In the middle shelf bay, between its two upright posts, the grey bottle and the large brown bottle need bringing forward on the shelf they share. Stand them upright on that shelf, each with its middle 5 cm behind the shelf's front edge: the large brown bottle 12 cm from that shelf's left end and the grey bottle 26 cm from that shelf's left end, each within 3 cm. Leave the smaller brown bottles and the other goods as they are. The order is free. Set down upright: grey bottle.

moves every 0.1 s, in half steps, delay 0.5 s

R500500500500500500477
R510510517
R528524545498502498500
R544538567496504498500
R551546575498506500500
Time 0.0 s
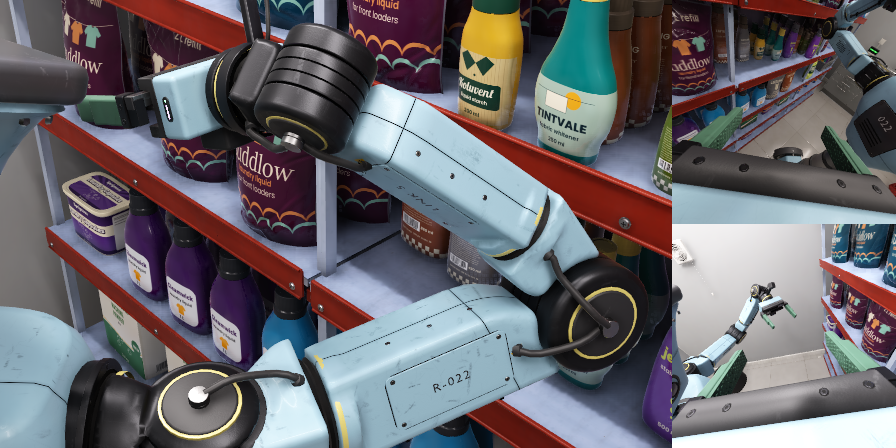C533 R456577427430529566569503572110e549612398 L400615479586545477480488403110e318639445

R555552576502508502500
R555556572504508502500
R554558566506508503500e500450355
R558562564508510505500e490446378
R562564560511514509500e486466416
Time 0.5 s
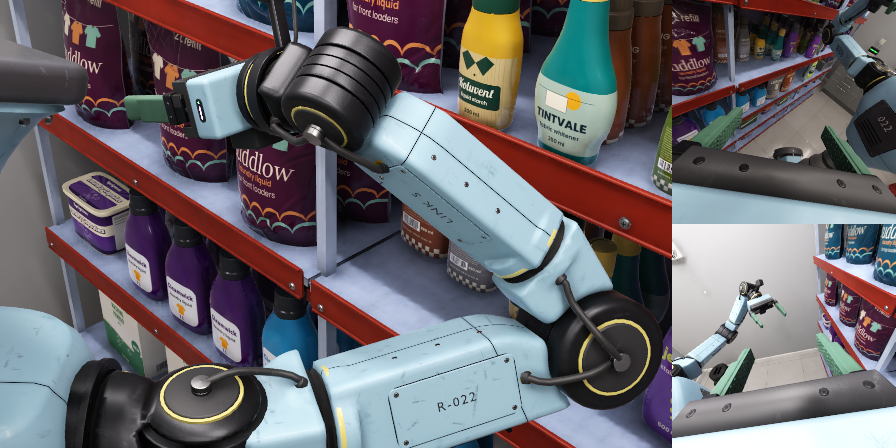C533 R463583437432530567571504571087e551618393 L400616479586545477480488403110e318639445

R565566555513516509500
R567568551513518507500
R567570549513522507500
R568570547513526507500
R566570543514526505500
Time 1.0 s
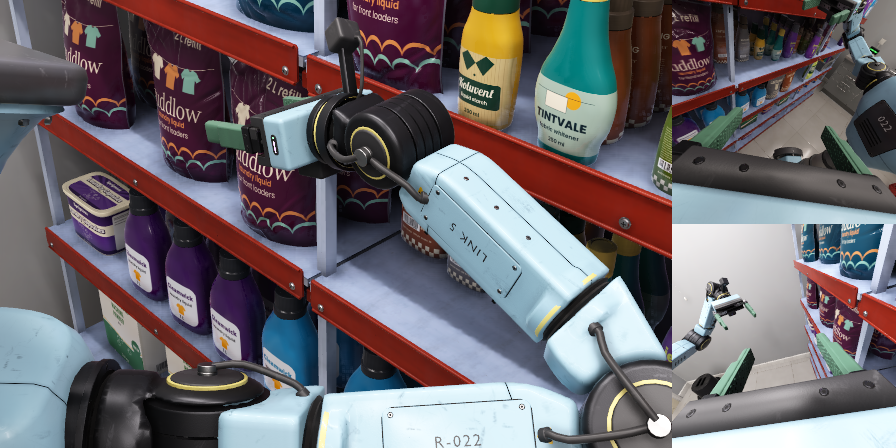C533 R478599456436524573576503565087e554614361 L400615479586545477480488403110e318639445

R566566541514528503500e494456516
R566562539512532503500e497458528
R567558537510534501500e500474538
R565554535508536501500e506498541
R563552532508536501500
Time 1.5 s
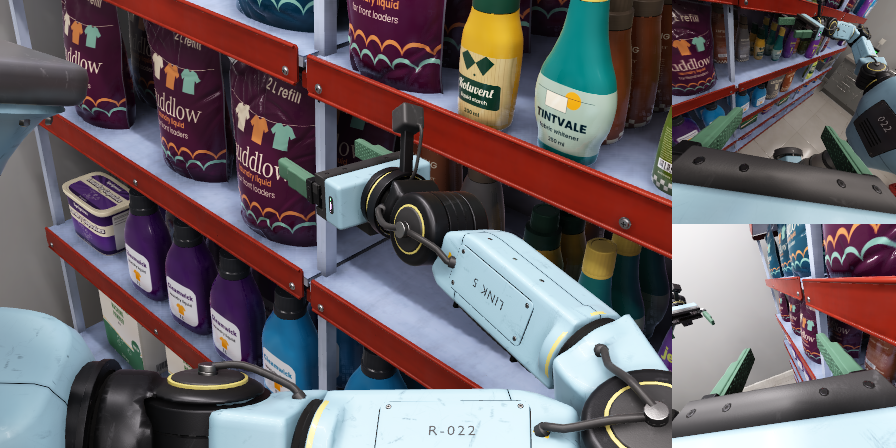C533 R495617470450509586587503550087e552612353 L400615479586545477480488403110e318639445

R559548530506536499500
R556546528504538498500
R552542527504538500500
R550540525504536500500
R550538525502536498500
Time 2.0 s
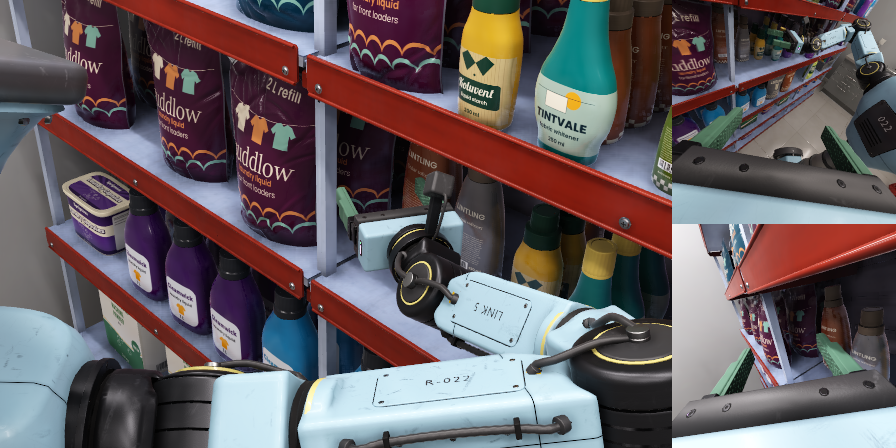C533 R512633480478500598598501522087e552606361 L400615479586545477480488403110e318639445

R546536525500536498500
R540530524500532500500
R532524519502528500500
R525520515502522500500
R515514510500514500500
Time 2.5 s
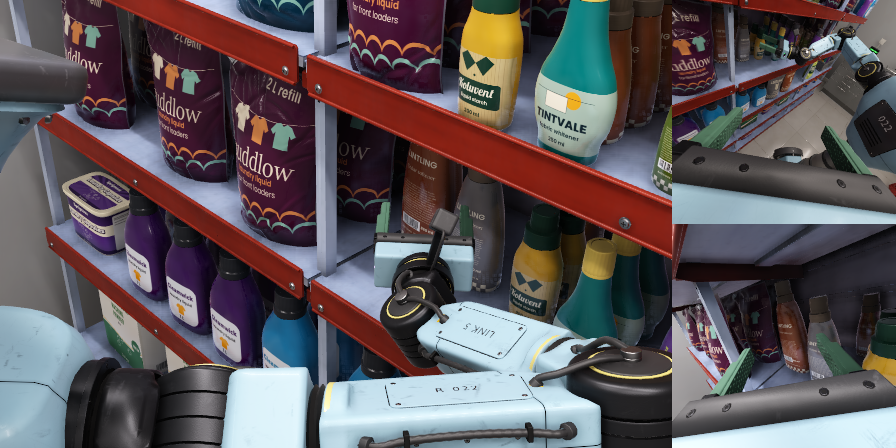C533 R527645488513495599599501487087e555620371 L400615479586545477480488403110e318639445

hold
hold
hold
hold
R505500513500510500500
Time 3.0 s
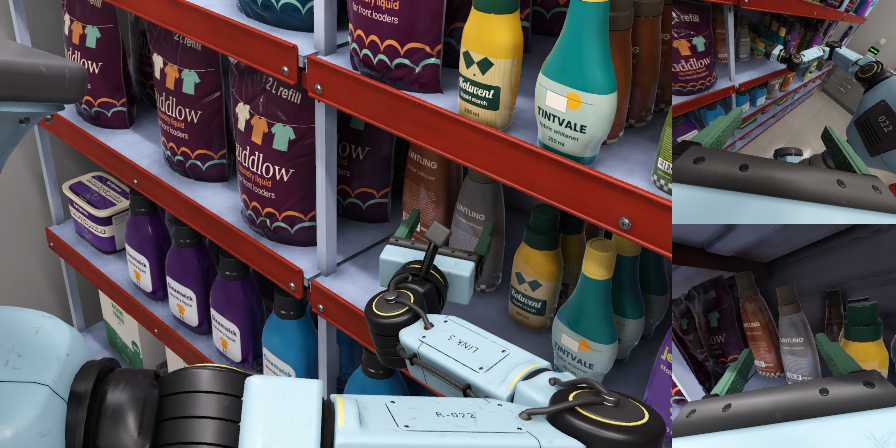C533 R536652493538495593593500462087e553638379 L400615479586545477480488403110e318639445

R512502523500520500500
R515502534500526500500
R520502538500526500500
R528502545500526500500
R537502550500524500500
R539500550500518500500
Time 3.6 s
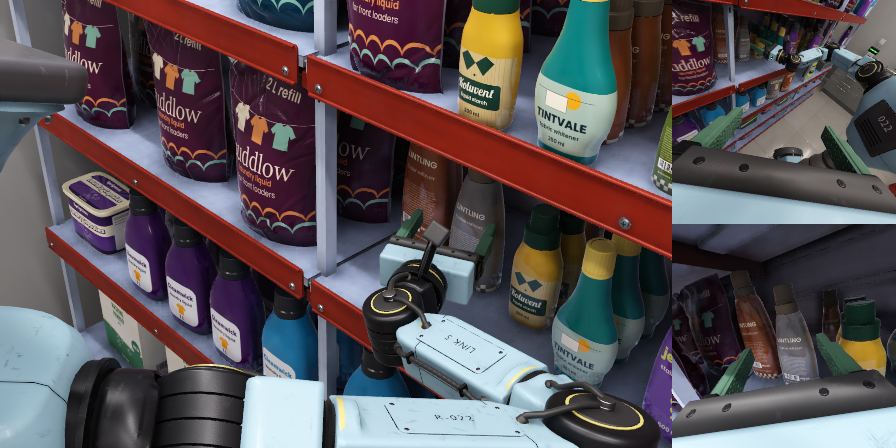C533 R537653494541495591591500459087e552642381 L400615479586545477480488403110e318639445

R540500546502510500500
R535500536502506500500
R526500525
R513500513
R504500504
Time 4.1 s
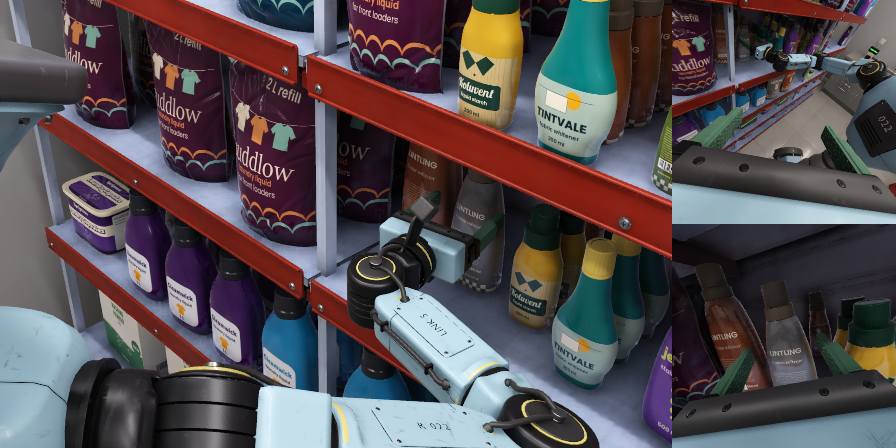C533 R543653506561495579579500438087e544656395 L400615479586545477480488403110e318639445

hold
hold
R500500500500500500494
hold
R500500500500500500494
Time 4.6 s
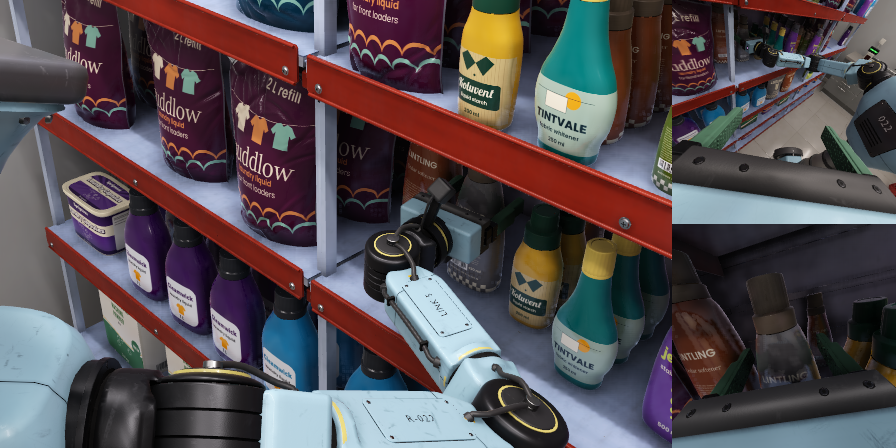C533 R551653515566495575575500434087e540659403 L400615479586545477480488403110e318639445

R500500500500500500494
R500500500500500500494
R500500500500500500494
R500500500500500500494
R500500500500500500494
R500500500500500500494
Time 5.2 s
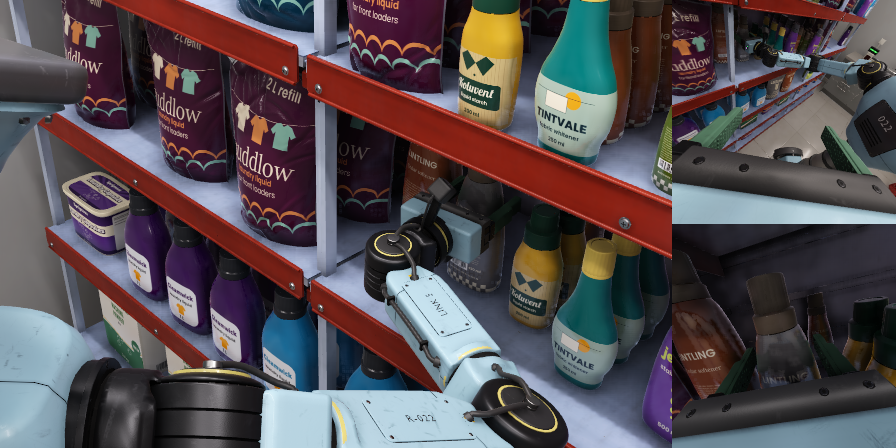C533 R551653515566495575575500434078e540659403 L400615479586545477480488403110e318639445

hold
R498492498
R496480496498500500494
R496474496
R496480498
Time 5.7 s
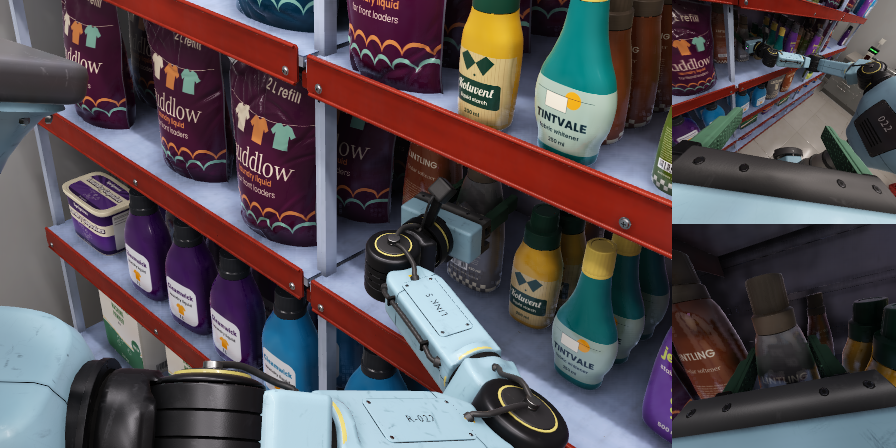C533 R551653515566495575575500434065e540658403 L400615479586545477480488403110e318639445

hold
R500496500
hold
R496496480502502500500
R489496449502504500500
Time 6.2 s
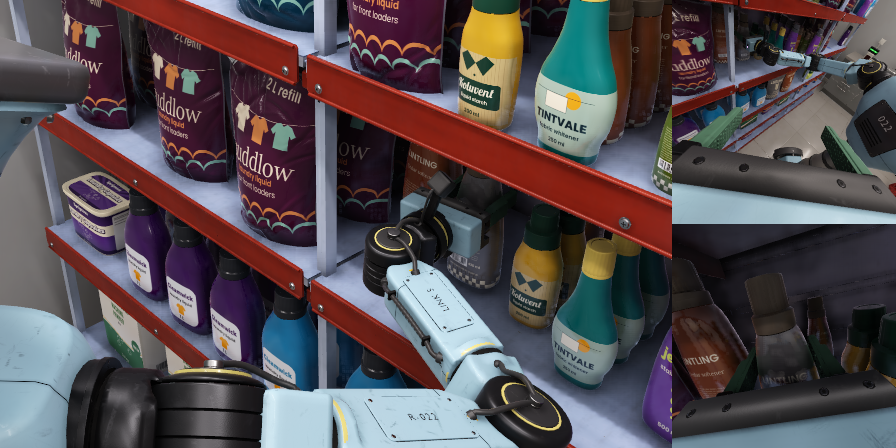C533 R551651514566495575575500434064e541657402 L400616479586545477480488403110e318639445

R485496424500506498500
R486496414500508498500
R486498414500508500500
R490498415502508500500
R492498415502508498500
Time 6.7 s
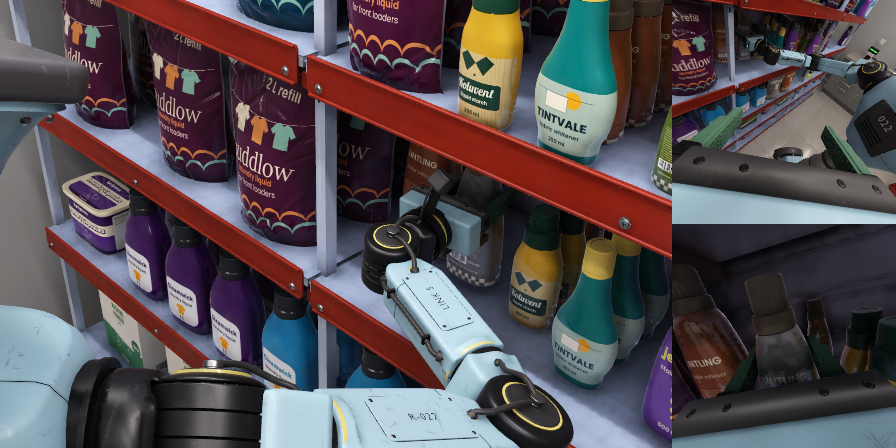C533 R550650513566495575575500434064e541657401 L400616479586545477480488403110e318639445

R494498417500508498500
R495500429500508500500
R495500445502506500500
R497504468502504498500
R499508486
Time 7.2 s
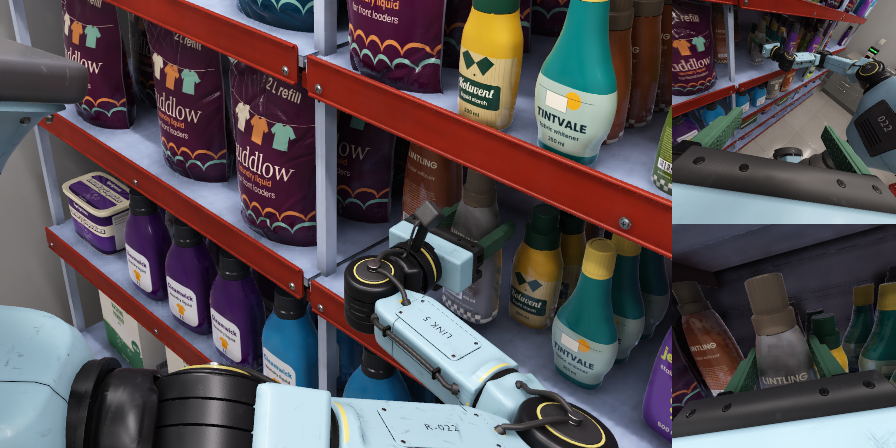C533 R547650491571495571571500429064e548651388 L400616479586545477480488403110e318639445

R502514496
R502514500
R500508500
hold
hold
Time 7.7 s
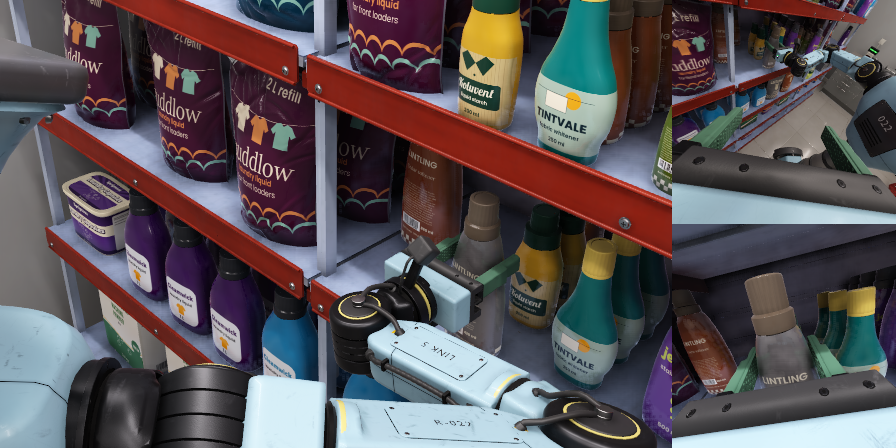C533 R546651474574495567567500426064e552642380 L400615479586545477480488403110e318639445

R498502500498500502500
hold
hold
R498504500500500500540
R500504500500500500540
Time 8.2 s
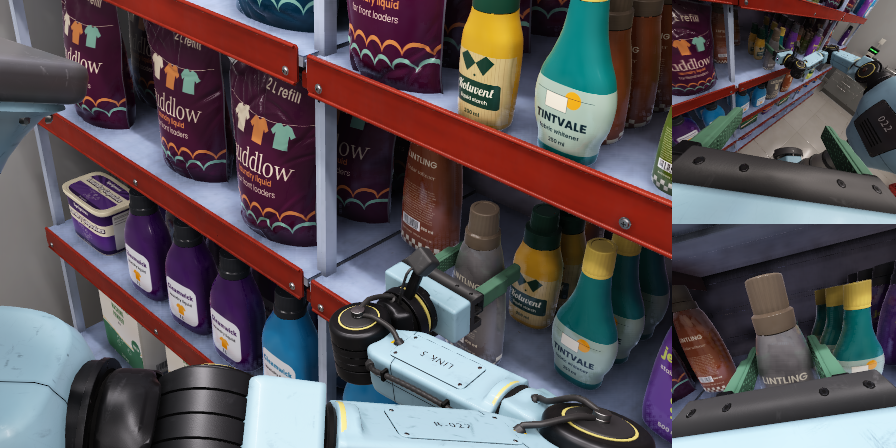C533 R546653473575494566566500425064e552643380 L400615479586545477480488403110e318639445

R500502500500500500540
R500500500500500500528
hold
hold
R485498492
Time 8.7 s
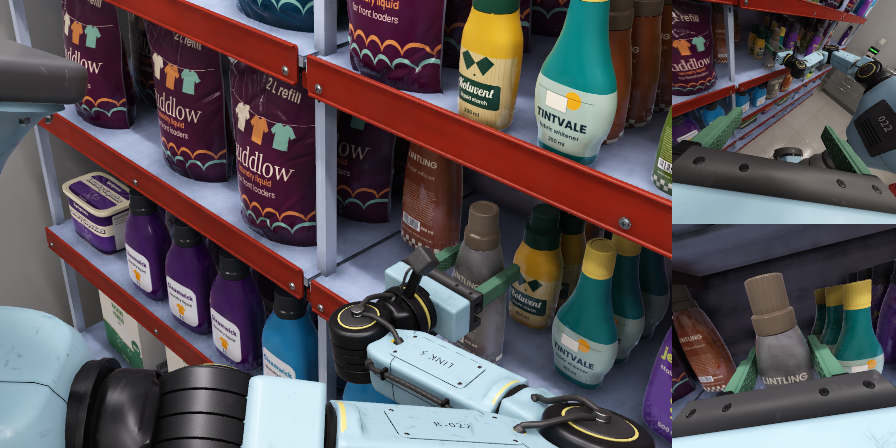C533 R546653473575494566566500425068e552644380 L400615479586545477480488403110e318639445

R454498477
R424498474500496498500
R405498487502494496500
R406500515502490498500
R417502548500486498500
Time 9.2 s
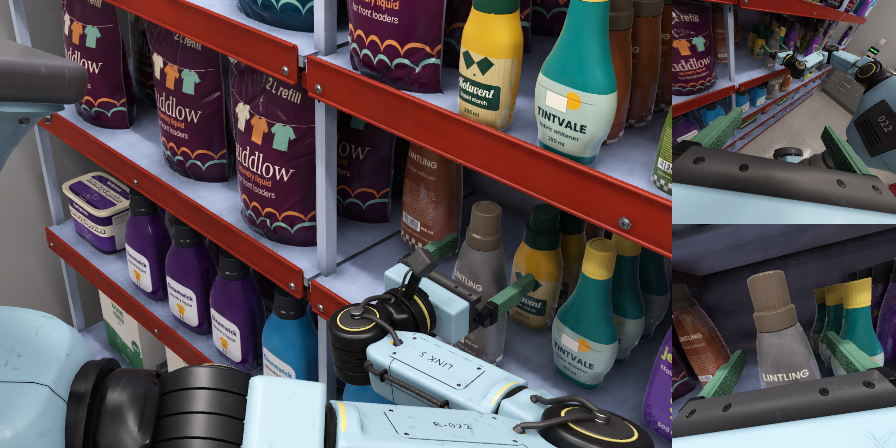C533 R546654473575494566566500425110e552644380 L400615479586545477480488403110e318639445

R444502577500482500500
R472502596500482502500
R498502604498482502500
R514504604496482504500
R527506597496482504500
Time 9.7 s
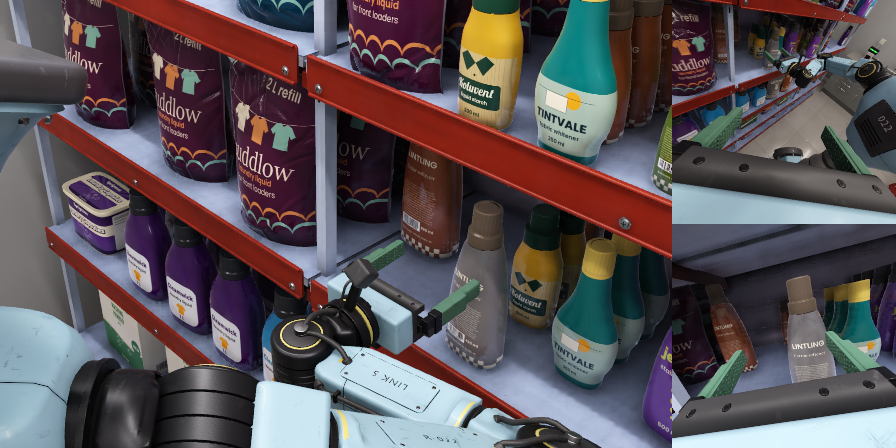C533 R527653470572493570570500428110e546657386 L400615479586545477480488403110e318639445

R534506586498484504500
R533506568498488502500
R531504551500490502500
R523504532500494502500
R513502513
